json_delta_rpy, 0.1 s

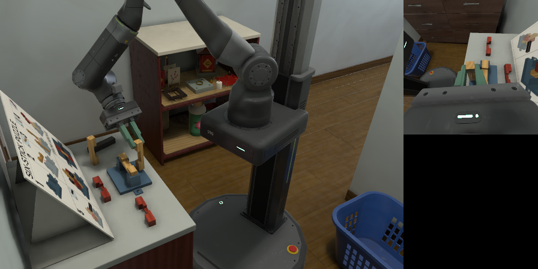R 430 -134 112, 8 80 -60, 100 -10 0, 18. Camera 960 600 738, -62 -56 -55, -68 73 3

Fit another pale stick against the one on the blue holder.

{"arm": {"position": {"x": 2.7, "y": 0.1, "z": -1.3}, "rotation": {"roll": -0.2, "pitch": 0.0, "yaw": -2.6}, "grip": 0.00}}
